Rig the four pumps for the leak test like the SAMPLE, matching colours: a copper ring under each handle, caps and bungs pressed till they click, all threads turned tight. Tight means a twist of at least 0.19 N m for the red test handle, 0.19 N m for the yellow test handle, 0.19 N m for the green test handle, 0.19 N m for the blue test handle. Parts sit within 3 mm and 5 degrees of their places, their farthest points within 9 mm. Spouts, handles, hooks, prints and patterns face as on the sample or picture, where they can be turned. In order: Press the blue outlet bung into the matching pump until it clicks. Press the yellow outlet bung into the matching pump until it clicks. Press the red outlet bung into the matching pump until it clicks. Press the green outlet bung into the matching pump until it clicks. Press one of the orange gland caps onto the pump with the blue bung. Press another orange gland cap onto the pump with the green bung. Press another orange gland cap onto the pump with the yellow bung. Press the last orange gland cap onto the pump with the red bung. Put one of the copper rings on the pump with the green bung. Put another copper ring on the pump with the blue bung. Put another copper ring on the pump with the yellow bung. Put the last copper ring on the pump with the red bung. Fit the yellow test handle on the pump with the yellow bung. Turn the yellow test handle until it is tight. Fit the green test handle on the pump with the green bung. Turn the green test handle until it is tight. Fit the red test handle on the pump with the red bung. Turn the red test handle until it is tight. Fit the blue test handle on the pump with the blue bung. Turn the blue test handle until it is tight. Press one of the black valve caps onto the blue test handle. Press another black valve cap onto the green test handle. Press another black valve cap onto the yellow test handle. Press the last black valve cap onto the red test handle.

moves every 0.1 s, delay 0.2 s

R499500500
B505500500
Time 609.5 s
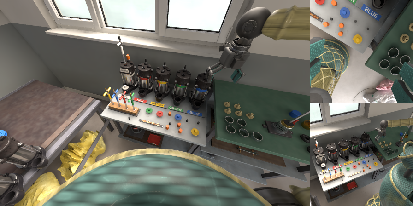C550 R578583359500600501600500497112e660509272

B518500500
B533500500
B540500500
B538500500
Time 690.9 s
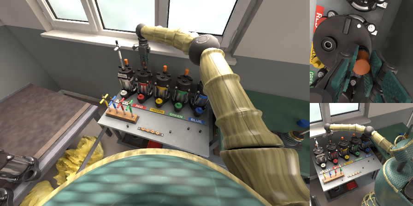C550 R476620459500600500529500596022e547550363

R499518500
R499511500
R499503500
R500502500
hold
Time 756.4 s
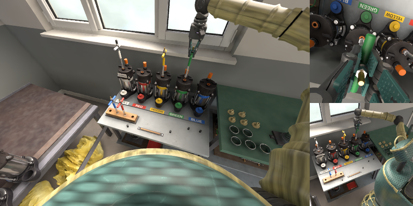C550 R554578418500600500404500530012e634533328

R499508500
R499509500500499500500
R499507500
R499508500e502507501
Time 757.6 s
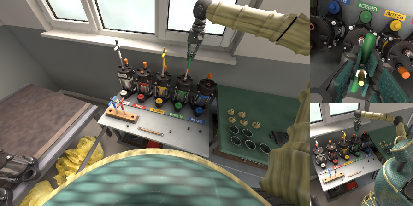C550 R554584418500600500408500540012e634535329

R499501500500552500500
R499501501500552500500e498492498
R499501501500552500500
R499501501500553500500e498492498
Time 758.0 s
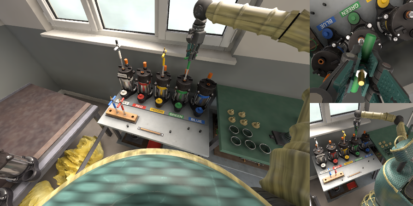C550 R554584418500600500462500593012e634532328

R499501501500552500500
R499501501500552500500e497490498
R499501501500552500500
R499501501500552500500e496491499
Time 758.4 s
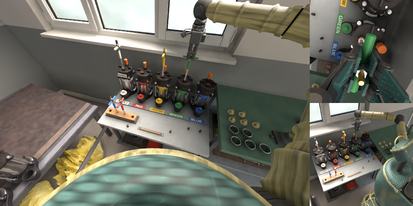C550 R554584418500600500539500592012e633527327

R499501501500552500500
R499501501500552500500e496490498
R499499501500551500500
R499496501499549500500e495488498
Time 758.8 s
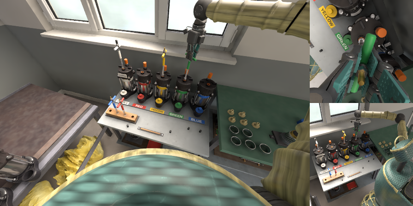C550 R554584418500600500588500547012e631523326

R499496501499532500500e496492499
R499496501499513500500e497496500
Re498499501
hold
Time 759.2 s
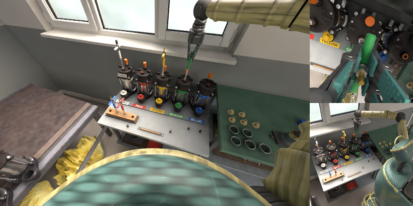C550 R554584418500600500597500474012e630518324

hold
R499497500
R499499500499499500540
R499500500499499500540
R500500500500500500540
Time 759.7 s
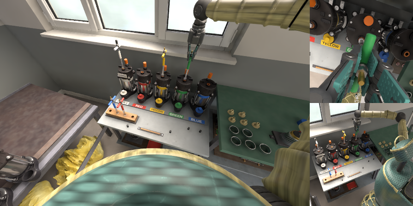C550 R554584418500600500596500471012e630518324

R500500500500500500540
R500499499500500500536
R499500499
hold
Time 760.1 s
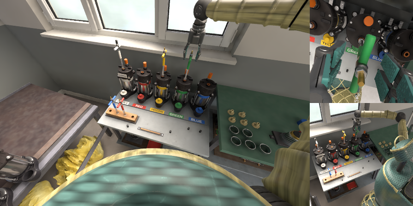C550 R554584418500600500596500471072e630518324

hold
hold
R494499485500478500500
R488500469500456500500e514507492
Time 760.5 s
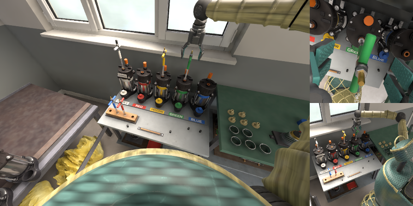C550 R554584418500600500596500471090e630518324

R489499457500448500500e521510487
R491500454500449500500e522510485
R489500465499449500500e514509492
R484500481499448500500e503509502
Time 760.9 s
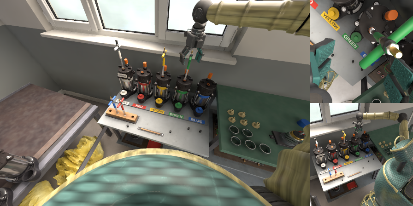C550 R550585404500600501595500532090e635521321

R478500498499448500500e492508512
R476500511499452500500e484508519
R477500528500470500500e475505525
R484501541500489500500e472504526
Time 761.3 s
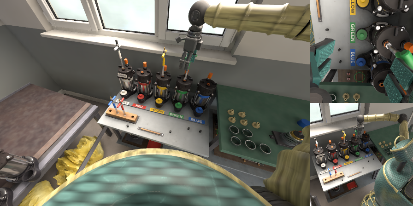C550 R543584398500600500545500589090e637524321

R506500541e485505515
R532501531e504507500
R554500509e526508482
R560499488e539507469
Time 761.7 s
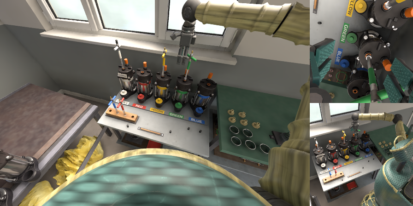C550 R539585412501600499528501596090e628526330

R546499468e542506463
R523499456e534504467
R492500457
R465500468
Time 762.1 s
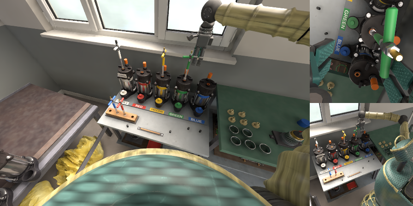C550 R562585406500600500529500596090e641529319

R446500490e475489521
R440500512e461491535
R453500531e459495536
R474500542e465499530
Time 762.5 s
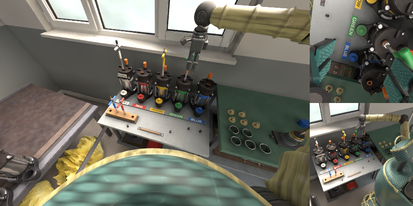C550 R547585397500600501529499596090e642527318

R507500541e484504515
R534500531e505508500
R554500510e527509482
R559500488e539507469
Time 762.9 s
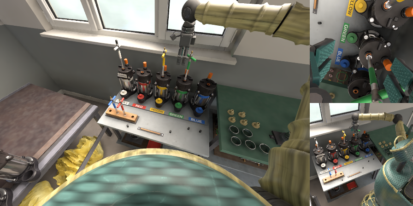C550 R541585413501600499529501596090e628526330

R546499468e541506464
R524499456e534503466
R493500458e517499481
R465500468e497495501
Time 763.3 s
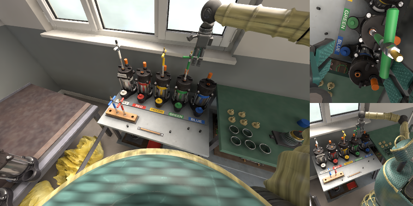C550 R562585406500600500529500596090e641530319

R446499490e475488521
R441500511e461487533
R455500523e463493532
R474499527e472498524
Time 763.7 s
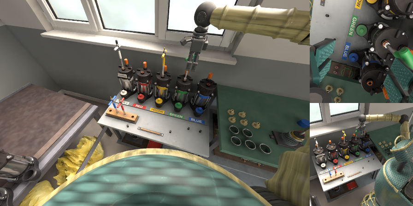C550 R547585397500600501529499596090e642527318

R490489521e483497513
R499480515e490494505
R507480520e494496502
R516487528e495500504
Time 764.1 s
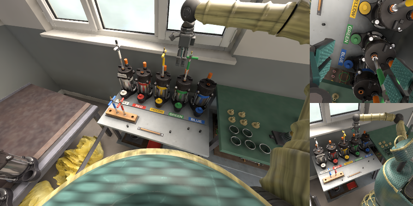C550 R537583407500600500529500596090e629525328

R528495526e503504500
R535500517500500500460e511505494
R531500507500500500460e514506491
R521499501501500500460
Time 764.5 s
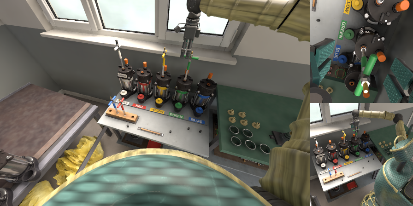C550 R546578417500600499529501596090e628524329

R509499500501500500461
R502499500
hold
hold
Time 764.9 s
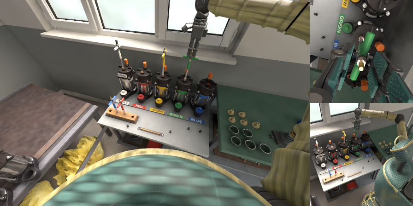C550 R554578418499600500529500596037e632526326

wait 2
R499510499500504499500
R499520499500506499500
R500520500500504500500
R500513500500502501471
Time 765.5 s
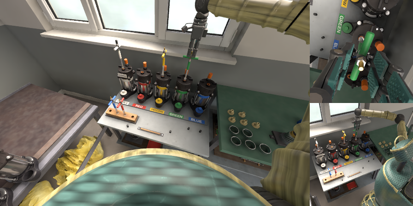C550 R554579418500600500531500595036e632526326

hold
R499501499500500500500
hold
R499500500
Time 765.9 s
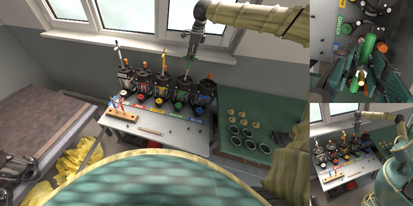C550 R554585418500600500535500594020e633528326

hold
R499500500500503500500
R499500500500521500500e499499500
R499500500500541500500
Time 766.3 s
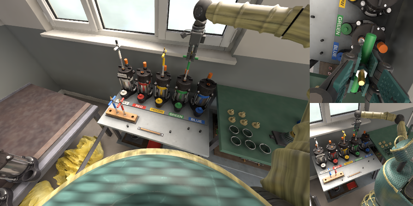C550 R554585418500600500535500594012e633528327

R499500500500549500500e497491499
R499500500500551499500
R499500500500552500500e496490498
R499500500499553500500
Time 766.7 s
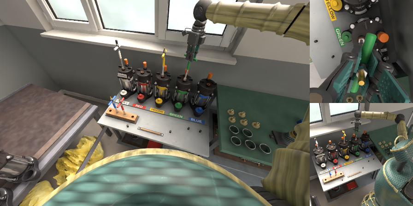C550 R554586418500600500581500558012e632526326

R499500500499548500500e495490499
R500500500499537500500
R500500500499526500500
R500500500499516500500e498498501
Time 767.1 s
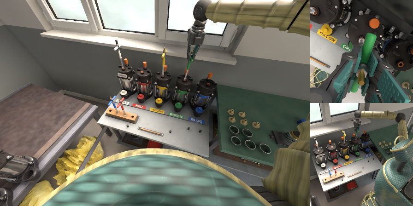C550 R554585418500600501599500490012e631521325

R500500500499509500500
hold
hold
R500500500499502500516
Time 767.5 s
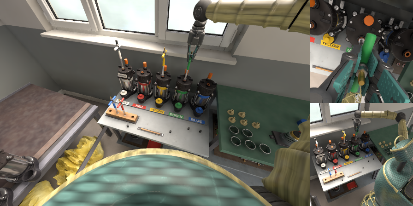C550 R554586418500600501596500471012e630519324

hold
hold
R499499500
hold
hold
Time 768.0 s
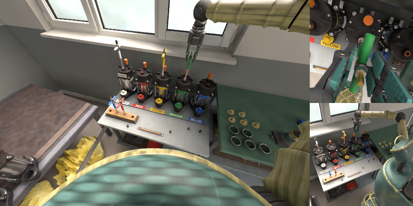C550 R554586418500600500595500470028e630519324

hold
R499492500
R499483499500500500512
R497475492500498500500e501492494
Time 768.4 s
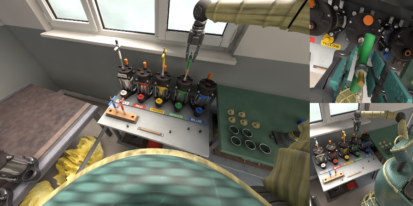C550 R554585418500600500595500469028e630519325

R493473485500495500500e502491492
R482478478500490500500e500490493
R470485474500485500500e497491497
R457496473500479500500e491495505
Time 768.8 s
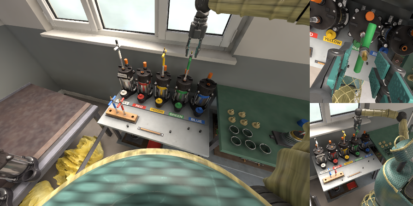C550 R552575414500600500597500474040e630515322

R449506475500475500500e485499512
R445514478500469500500e479503518
R445518481500465500500e477507522
R446521483499460500500e475511525
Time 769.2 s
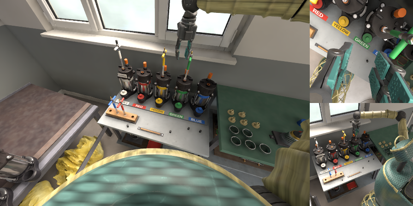C550 R533575403500600500600500507040e626513324

R447522485499456500500e473514526
R451522488500455501500e474516524
R454521489500454501500e474517523
R456521490500454501500e473518523
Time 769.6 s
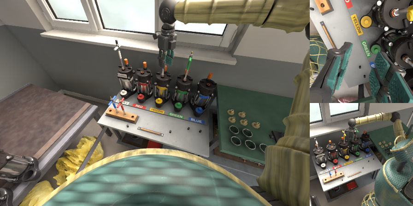C550 R510584396501600500577499564040e615517334

R457521490500455501500e473519522
R457522490500454500500e471519521
R456522491500454500500e470519520
R455523491500455501500e467521520
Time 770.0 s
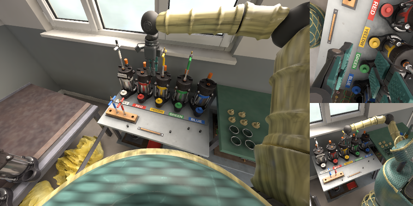C550 R491593391500600500518500598040e603524344

R454525490500455501500e465522519
R452528489500456500500e461523519
R450529490500459500500e458522517
R450532489500463501500e457523515
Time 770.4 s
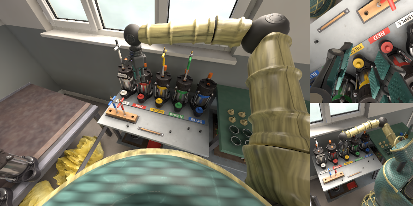C550 R471603387500600500452500588040e588533353

R450534489500467501500e456524513
R453536490500472501500e458525511
R458538491501477501500e460527509
R467539493501483501500e469524506
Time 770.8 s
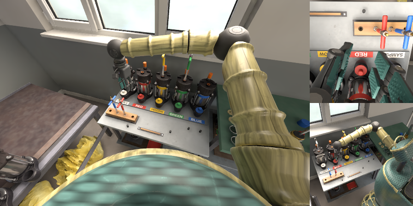C550 R452616383500600499417501555040e569543360

R479535495500489500500e479522504
R491527498500494500500
R498519499
R500509500
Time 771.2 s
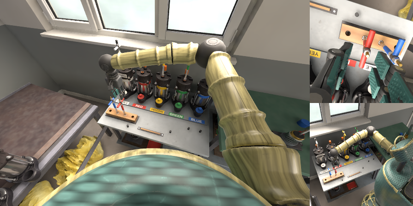C550 R437633380501600499404501529040e555554363

R500503500
hold
hold
R496507501
R492516502
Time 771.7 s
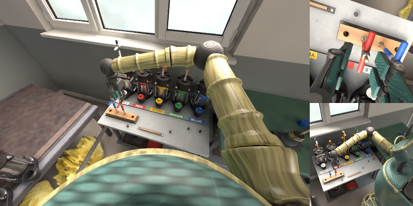C550 R437637380500600500404500529040e554556363

R493525502e494515501
R497528501e497518501
R501526500e500515501
R501520500e499512501
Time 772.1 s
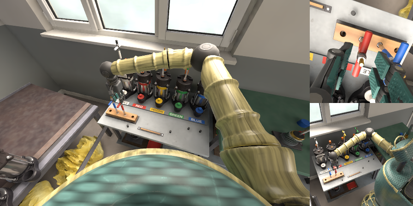C550 R434643381500600499404501529040e551560364

R500511499
hold
hold
R500499500500501500467
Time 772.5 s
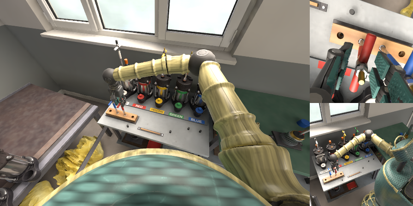C550 R434652380500600499404501529040e550565364

hold
hold
hold
hold
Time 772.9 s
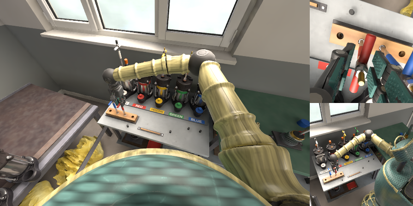C550 R434652380500600500405500530022e550565364

R500500500
hold
hold
R500492500
R500482500
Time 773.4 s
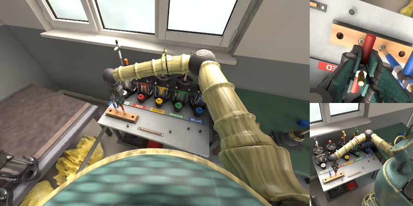C550 R434652381500600499405500530012e550565364

R500472500e504486499
R500465500e503485499
R500459500e504480498
R501456501e504475497
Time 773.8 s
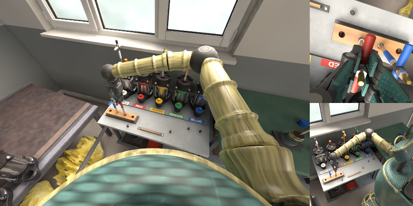C550 R434646381500600500405500530012e551561364

R505449507e508473496
R510443515e512471495
R516444524e514475495
R520447531e515478495
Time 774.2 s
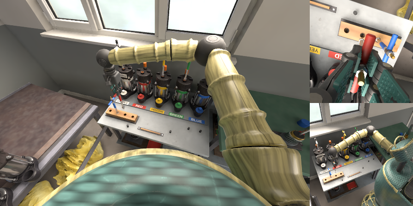C550 R436623383500600500405500530012e553551362

R523453535500499500500e515481495
R526455538e515482495
R528458540e513484495
R528461542e510486495
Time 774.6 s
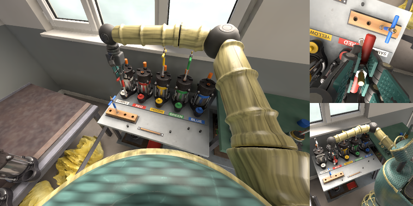C550 R445601396500600499404500529012e559541360

R529463545e507489496
R528467546e503491497
R528472548e498493498
R528478550e493496499
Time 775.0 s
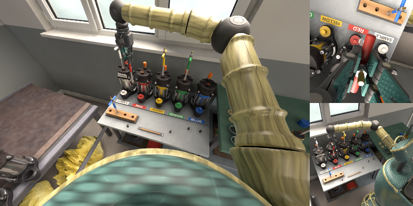C550 R458584415500600499404500529012e564535358

R524488547e490501500
R519497542e486504502
R512503531e488506502
R506506520
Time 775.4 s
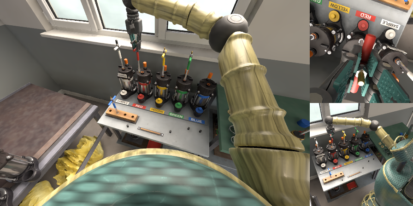C550 R469577435500600499404500529012e561534358

R502505509
R501501503501500500500
R500499500
hold
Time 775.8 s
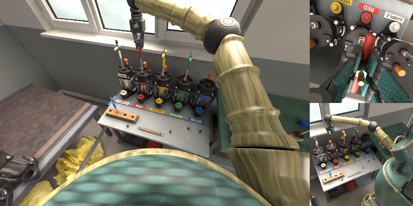C550 R472579443500600499404500529012e557536359

hold
hold
R499504499
R499508500
R499509500
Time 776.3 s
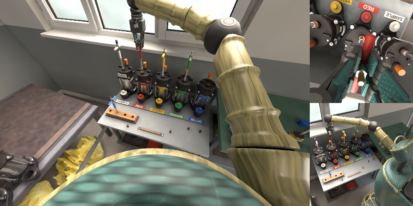C550 R472579443500600500404500529012e557536359

R500508500
R500508499
R500508499
R500505500
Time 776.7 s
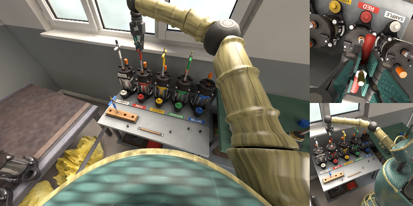C550 R472583443500600500404500529012e558538359

hold
R500501500
hold
R500501500500504500500
R499502500500523500500e496479494
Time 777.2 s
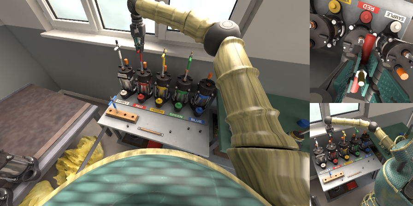C550 R472585443500600500404500529012e558539360

R499502500500545500500e488455486
R499502500500554499500e479444480
R499501500500556498500e475451480
R500501500500555498500
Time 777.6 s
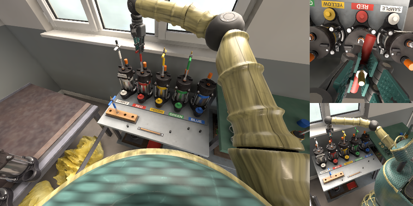C550 R471585443499600500419499559012e556530357

R500501500500554498500
R500501500500554498500
R500501500500554498500
R500501500499554498500
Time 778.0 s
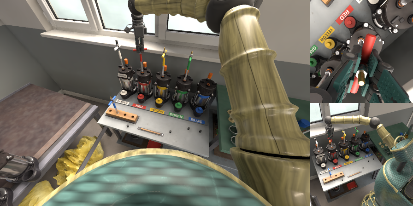C550 R471585443498600500489500599012e549515351

R500501500499555498500e485492495
R500501500499554498500
R500501501498554498500
R500500501498554498500
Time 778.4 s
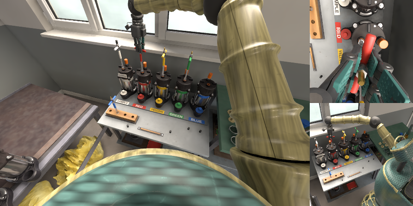C550 R471585443498600501556500583012e545509348

R500498500498555499500e483493494
R500496500499555500500
R500495500499537500500
R500495500499515500500
